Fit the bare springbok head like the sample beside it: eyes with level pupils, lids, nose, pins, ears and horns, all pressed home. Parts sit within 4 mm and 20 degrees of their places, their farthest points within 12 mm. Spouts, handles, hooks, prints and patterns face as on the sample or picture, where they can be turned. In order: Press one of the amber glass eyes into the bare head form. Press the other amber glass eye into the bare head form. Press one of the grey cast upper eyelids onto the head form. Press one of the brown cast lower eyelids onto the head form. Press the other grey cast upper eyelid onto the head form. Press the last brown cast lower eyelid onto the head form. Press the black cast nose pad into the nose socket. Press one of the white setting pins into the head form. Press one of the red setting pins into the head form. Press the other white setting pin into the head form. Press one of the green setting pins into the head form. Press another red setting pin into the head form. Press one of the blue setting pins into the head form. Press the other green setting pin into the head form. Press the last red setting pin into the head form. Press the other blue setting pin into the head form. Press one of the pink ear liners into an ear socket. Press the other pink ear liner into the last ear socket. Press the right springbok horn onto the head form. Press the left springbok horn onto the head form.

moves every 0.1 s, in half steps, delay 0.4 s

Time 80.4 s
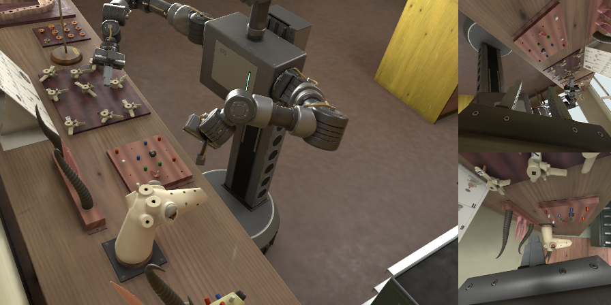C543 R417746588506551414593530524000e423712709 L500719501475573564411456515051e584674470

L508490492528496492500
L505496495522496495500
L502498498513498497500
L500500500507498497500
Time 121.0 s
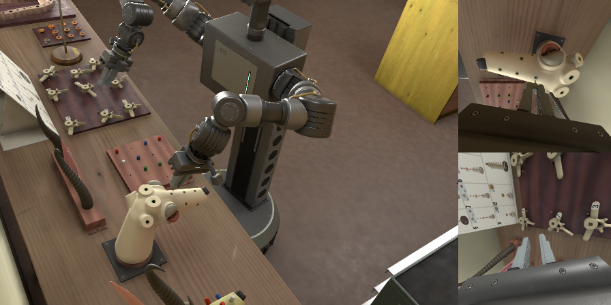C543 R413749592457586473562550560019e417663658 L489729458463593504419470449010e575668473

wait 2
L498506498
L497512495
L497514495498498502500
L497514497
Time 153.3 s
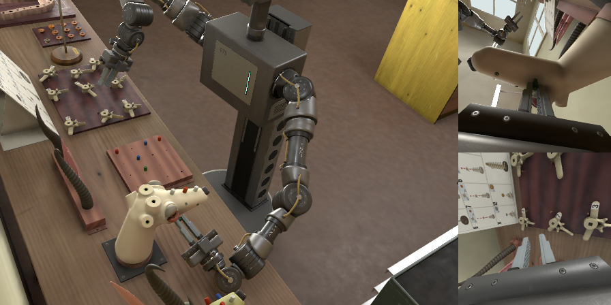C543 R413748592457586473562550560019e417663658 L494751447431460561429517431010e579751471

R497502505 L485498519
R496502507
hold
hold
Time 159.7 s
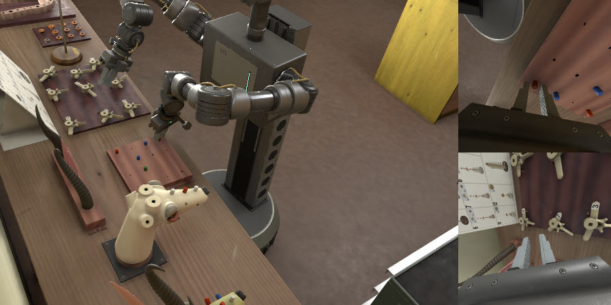C543 R413749592457586473562550560019e417663658 L469781562481597515438500421022e512691503

L500500500500500500478
hold
hold
hold
hold
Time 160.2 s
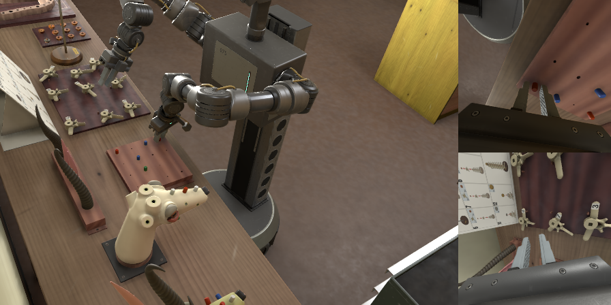C543 R413749592457586473562550560019e417663658 L469782562480597515438500421022e511692503

hold
L500494500
L500484500
L500468498e508470500
L502452498e513458499
L505434487507500506500e534456475
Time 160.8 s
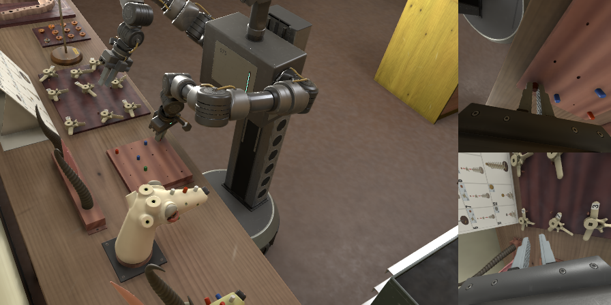C543 R413749592457586473562550560019e417663658 L469782562481597515438500421010e511692503

L514420466515502514500
L521414441520502519500
L529418423518504518500
L534426411517502514500
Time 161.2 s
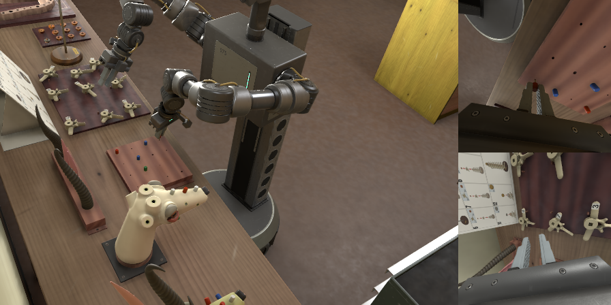C543 R413749592457586473562550560019e417663658 L469777562480597515438500421010e513688503

L536434410515502514500
L537438408514502511500e629498428
L540442404512502511500e627498442
L540446402510502510500e623502453
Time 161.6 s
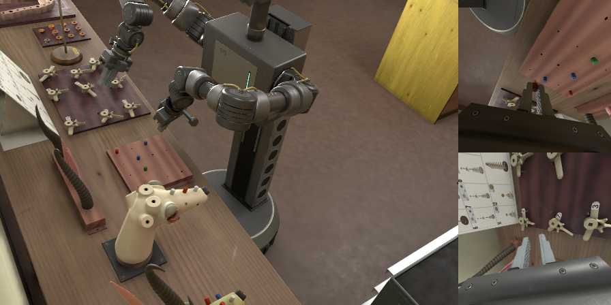C543 R413749592457586473562550560019e417663658 L472761552471592526437502422010e529682487

L539448398510502510500e621510461
L539450398510502510500e615512470
L539454398510502510500e607514479
L541458398510500510500e597514487
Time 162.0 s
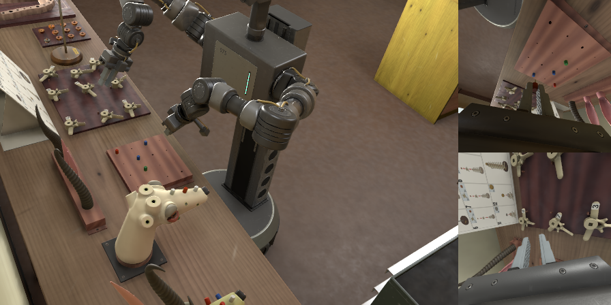C543 R413749592457586473562550560019e417663658 L480748534463586535436504423010e555681473

L539462396510500510500e586514492
L540464394510500510500e575512496
L538468392510502510500e562514497
L539472390512502511500e549508501
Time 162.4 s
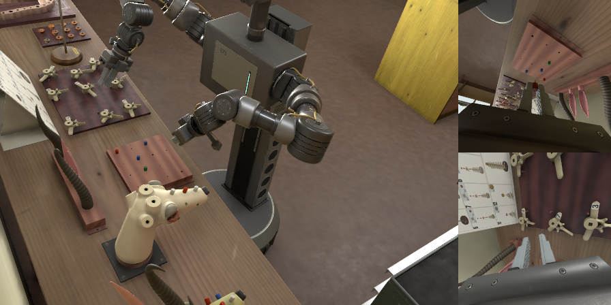C543 R413749592457586473562550560019e417663658 L488738514457581541434504425010e578684467

L536476391512502511500
L535480389512502511500
L535488389513502513500
L531498388515500516500
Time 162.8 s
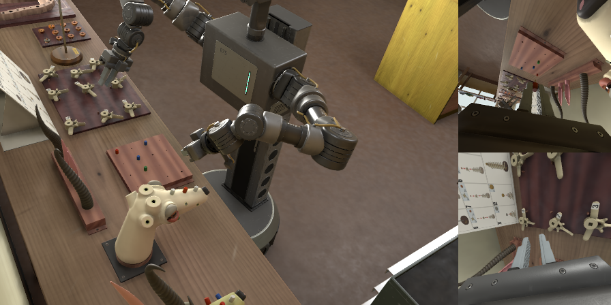C543 R413748592457586473562550560019e417663658 L495732496453575546434505425010e593686465

L525508387517500518500
L512524400518502518500
L495544419522502521500
L483552449522502521500
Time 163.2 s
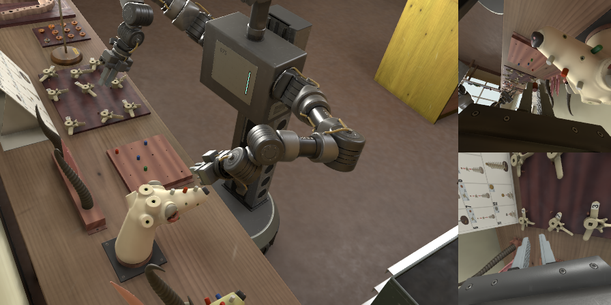C543 R413749592457586473562550560019e417663658 L503727471447565554432506427010e598687466

L477550483518502520500
L479536503511502515500
L488520510507500508500
L494508507503500503500
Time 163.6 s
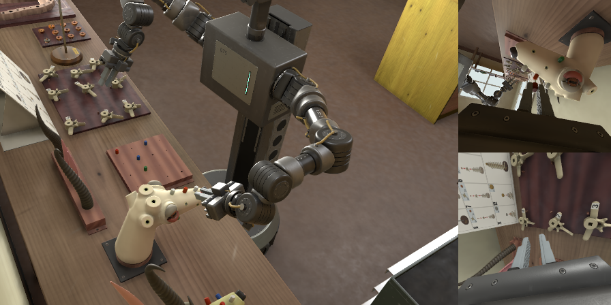C543 R413748592457586473562550560019e417663658 L507729453441552561431506428010e589690464

hold
L498500502
hold
hold
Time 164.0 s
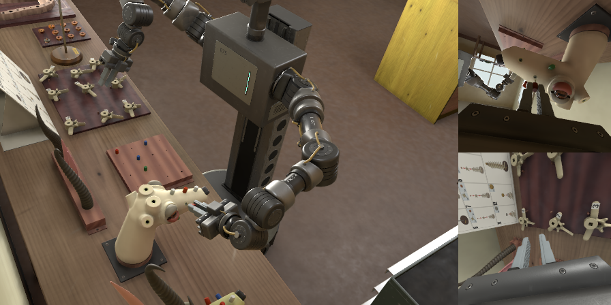C543 R413749592457586473562550560019e417663658 L503738449436537567429505430010e586700463

hold
hold
hold
L497502503498498500500
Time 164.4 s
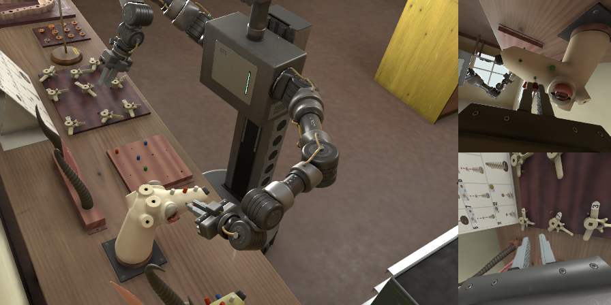C543 R413749592457586473562550560019e417663658 L502739449436536568429506430010e586700463

L496504507
L496506509
L494508509
L489512512
L484516517
L486514517
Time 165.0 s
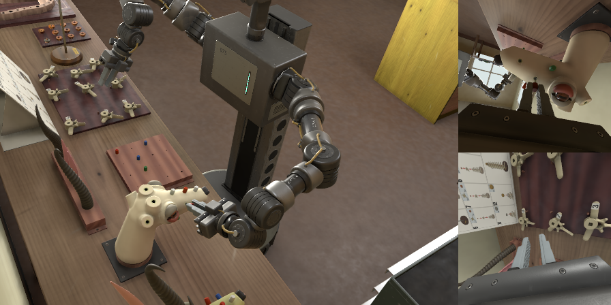C543 R413749592457586473562550560019e417663658 L502739450435537567430505429010e587701462

L488512516
L490512518498502498500
L490512518
hold
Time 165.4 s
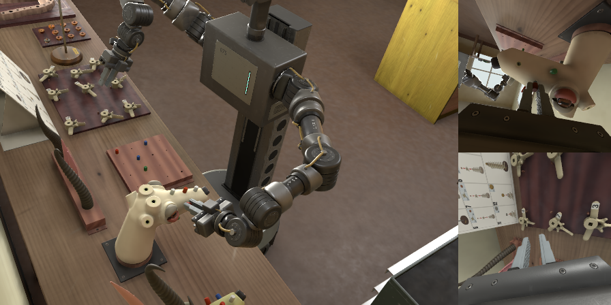C543 R413749592457586473562550560019e417663658 L500741452435537567430505429010e587703462

hold
R497502505 L488512518501504496500
hold
hold
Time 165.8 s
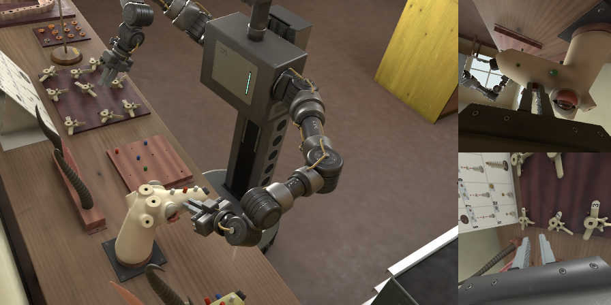C543 R414748591457586473562550560019e417663658 L499742453434537566430504428010e588705462

hold
R496500501 L494506509500502498500
R496500499 L500500500500500500500
L500498500
R500500500 L500498500
hold
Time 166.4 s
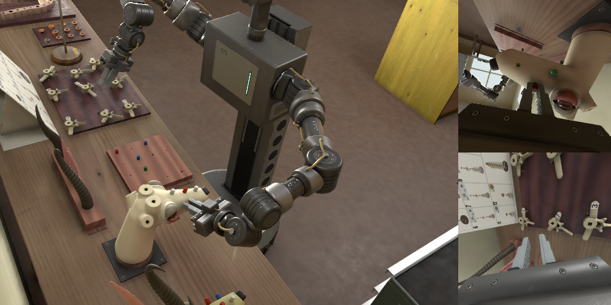C543 R414748592457586473562550560019e417663658 L499742453435537566430504429010e588705462

R500500500 L500498500500498502500
hold
hold
hold
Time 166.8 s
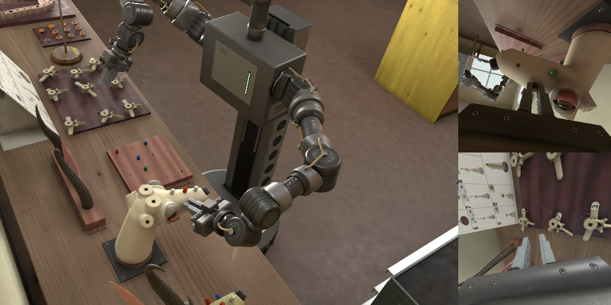C543 R413749592457586473563550560019e417663659 L499742453435537566430505429010e588704462

L500498498500500500510
L500498500500500500509
hold
hold
L503498497
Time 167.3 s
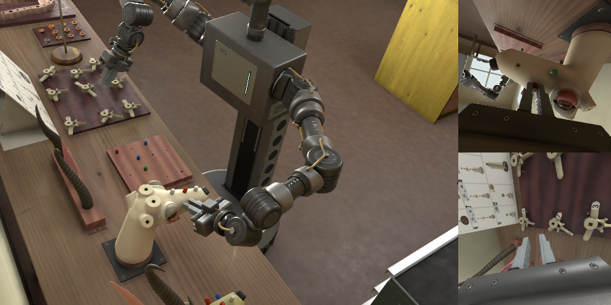C543 R413749592457586473562550560019e417663658 L499742453434537566430504428010e589705462

L508490490
L516478483497502497500
L523464480489502494500
L513450499480504487503
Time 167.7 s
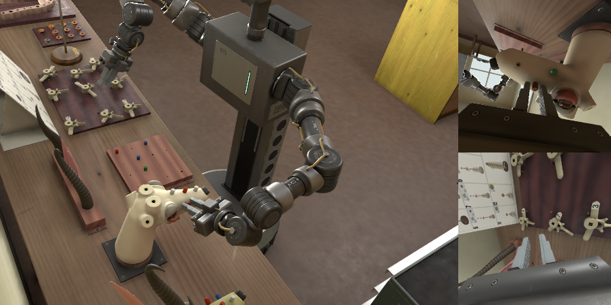C543 R413749592457586473562550560019e417663658 L499742453434537566430504428019e589705462

L493440533471506481500
L469444567470506479500
L454458588472506479500e499452512
L446476597477506483500e490466510
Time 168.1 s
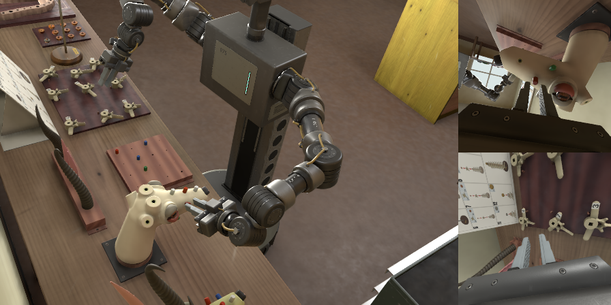C543 R413749591457586473562550560019e417663658 L502738450436540565430503429019e588699463

R500500500 L443488600479506485500
L441502602482506488500
L438512603482506488500
L439524601484504488500
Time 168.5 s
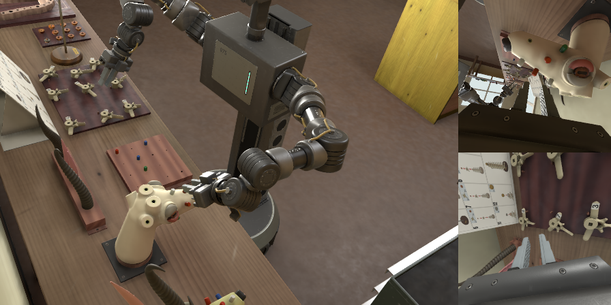C543 R413749592457586473562550560019e417663658 L498728461444559558428499431022e588687465

L441532600484504488500
L444542596486504489500
L444548594486506489500e418492519
L445554592486506489500
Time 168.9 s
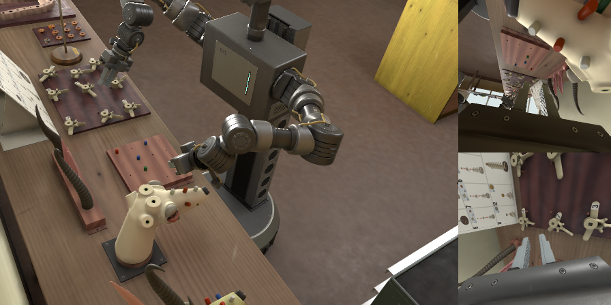C543 R413749592457586473562550560019e417664658 L486727481453572551425497434022e581683466

L446560588484504488500
L448568585486504489500
L449572581486504489500
L453580576486506489500
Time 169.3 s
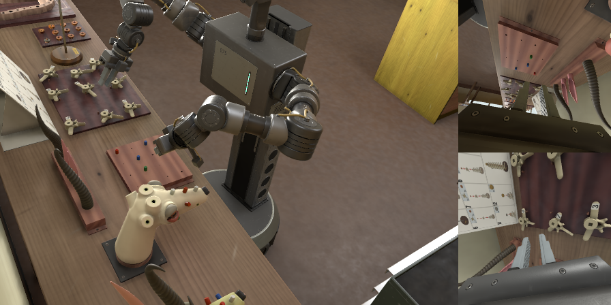C543 R413749592457586473562550560019e417663658 L474735500461580545422497437022e566683469

L455584574484506488500
L461588567483506486500e402518562
L464590560483506486500e405520569
L471584547483506486500
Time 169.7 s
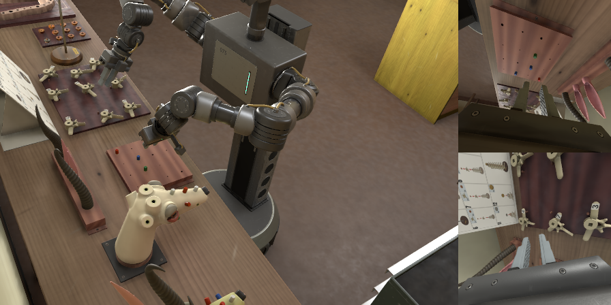C543 R413749592457586473562550560019e417663658 L465746515468587538420497439022e547684475

L481570533485506486500
L490548516488504491500
L497526505493502494500
L500512500
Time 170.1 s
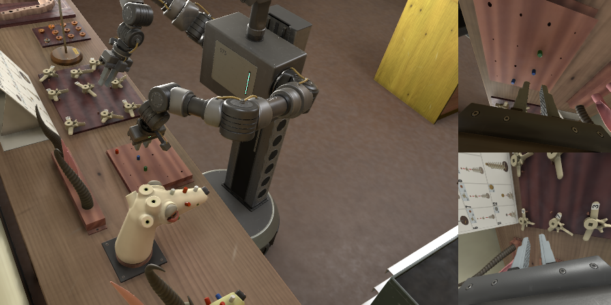C543 R413749592457586473562550560019e417663658 L455765530479594528417499444022e527688487

L500502498498500500500
L502500500
hold
hold
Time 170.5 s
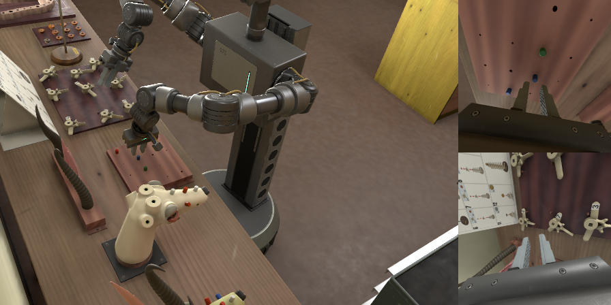C543 R413749592457586473562550560019e417663658 L453776535487597521416500446022e517692496

L502508500
L502518500
L502526500500502500500
L502526500
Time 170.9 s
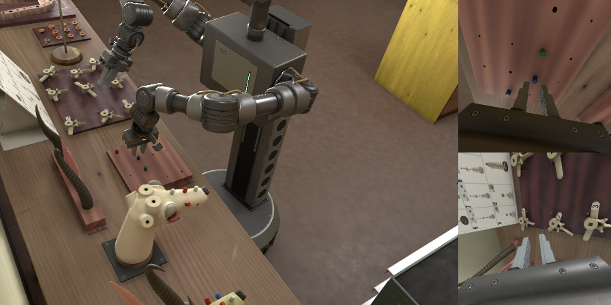C543 R413749592457586473562550560019e417663658 L453777535487597520416500446022e516692497

L502520500
L502512500
L500506500
L500502500
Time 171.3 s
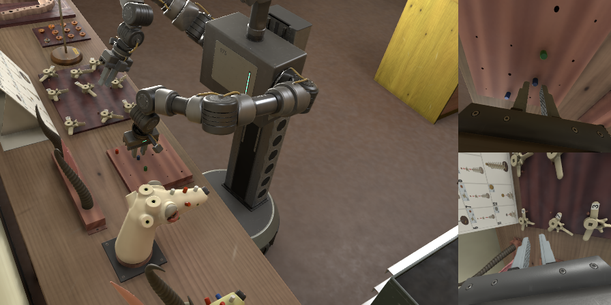C543 R413749592457586473562550560019e417663658 L453779535487597520415500447022e516694496

hold
L500500500500500500478
hold
hold
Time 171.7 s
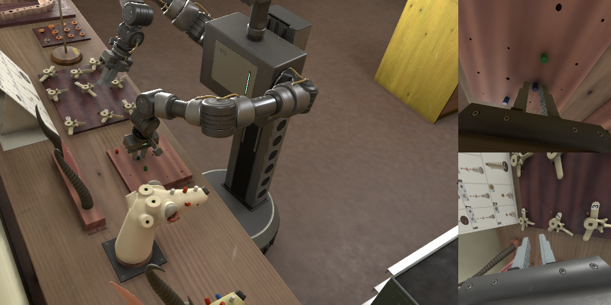C543 R413749592457586473562550560019e417663658 L453782535487597520415500447022e516696496

hold
L502498500
L502488500
L502476500
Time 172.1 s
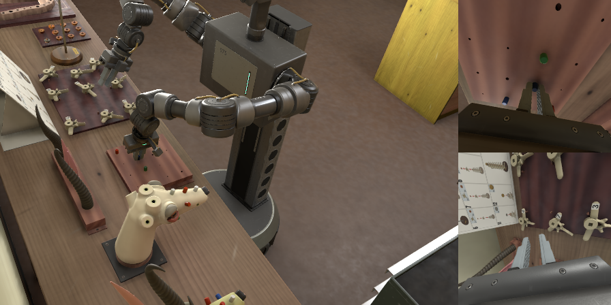C543 R413749592457586473562550560019e417663658 L453782535487597520415500447011e516696496

L502458500502500500500
L504444501503500503500
L523432499514500509500
L544426495523502517500e584478424
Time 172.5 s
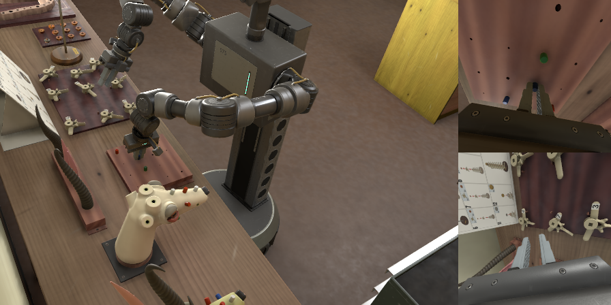C543 R413749592457586473562550560019e417663658 L453782535487597520415500447010e516695496

L568420490528502521500
L585418486528504521500
L592424481525502518500
L595428478523502517500
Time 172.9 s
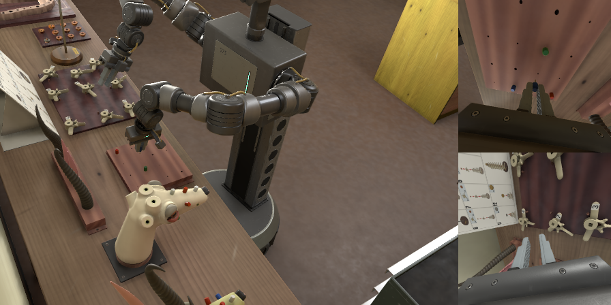C543 R413749592457586473562550560019e417663658 L454772535485596523415499447010e520690493

L596432474521502515500
L598436466521502515500e648508451
L597440458521502515500e652514462
L598444454521502517500e657520473
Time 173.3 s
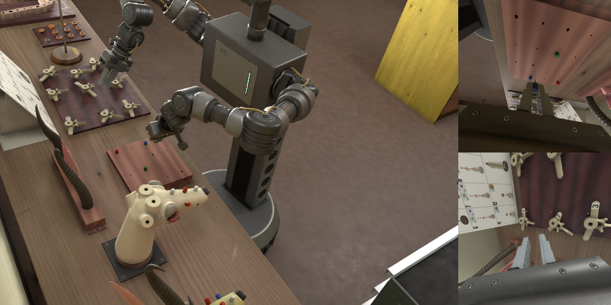C543 R413749592457586473562550560019e417663658 L472755532471586541415496448010e543688476

L596450447521502517500e657530484
L595456439521502517500e654534497
L591460430521502517500e646538508
L585468422521502517500e630538516
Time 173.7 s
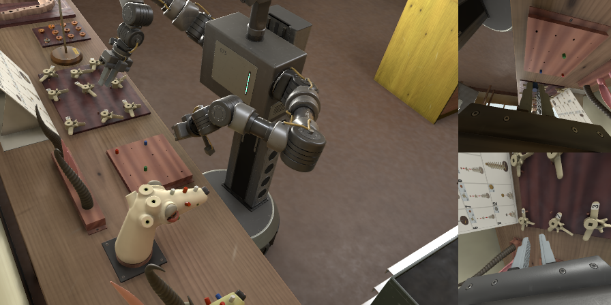C543 R413749592457586473562550560019e417664659 L488744526463578551415495448010e572690466

L576476414523502517500e614532521
L569484409523502517500e589530524
L559492398522502519500
R500500500 L550502392522502519500
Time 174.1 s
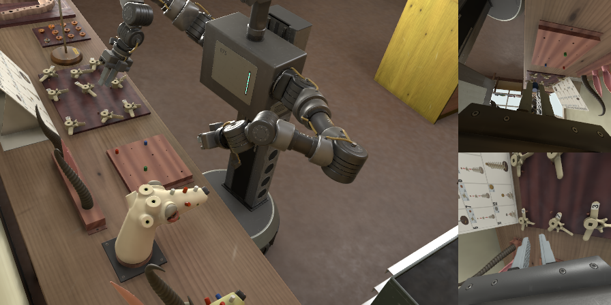C543 R413749592457586473562550560019e417664659 L507735515456565561415492448010e602696464

L535514389524500520500
L519524387524500520500
L502534388526500522500
L488540389526500522500
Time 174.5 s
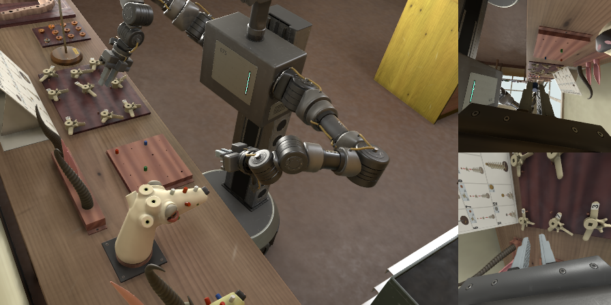C543 R413749592457586473562550560019e417663658 L522731494448547572416488447010e621702469

L472548395528500523500
L458552405527500524500
L448552427527500524500
L446548449527498524500
